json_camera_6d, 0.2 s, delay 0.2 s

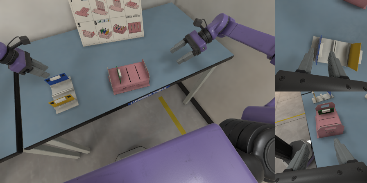R 183 -171 624, -78 49 38, -29 -83 48, 64. L -432 -94 612, 38 28 88, 46 77 -44, 38. Base. Head -20 60. Camera 616, 0 -50 -87
{"right": {"position": [0.183, -0.171, 0.624], "rotation": [-0.548, -0.263, -0.794, -0.291, -0.830, 0.475], "gripper": 0.064}, "left": {"position": [-0.432, -0.094, 0.612], "rotation": [0.807, -0.569, -0.162, 0.457, 0.773, -0.440], "gripper": 0.038}, "base": [0.000, 0.000, 0.000], "head": [-0.349, 1.052]}

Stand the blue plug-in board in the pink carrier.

{"right": {"position": [0.183, -0.171, 0.625], "rotation": [-0.548, -0.263, -0.794, -0.291, -0.830, 0.475], "gripper": 0.064}, "left": {"position": [-0.426, -0.087, 0.628], "rotation": [0.814, -0.556, -0.167, 0.452, 0.788, -0.418], "gripper": 0.038}, "base": [0.000, 0.000, 0.000], "head": [-0.349, 1.052]}
